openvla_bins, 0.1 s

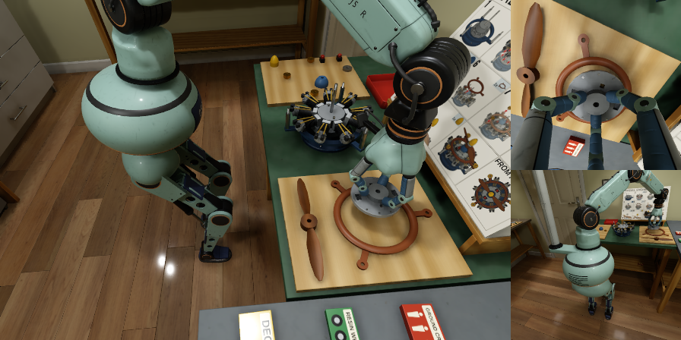R 241 40 570, 4 67 74, 100 3 -8, 33, tips 0 -24 146, 21 13 146, -21 12 146. Base. Camera 1342, -4 -67 -74

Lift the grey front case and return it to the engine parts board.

124 106 129 128 127 126 32 128 128 128 128 128 128 128 128 128 128 128 128
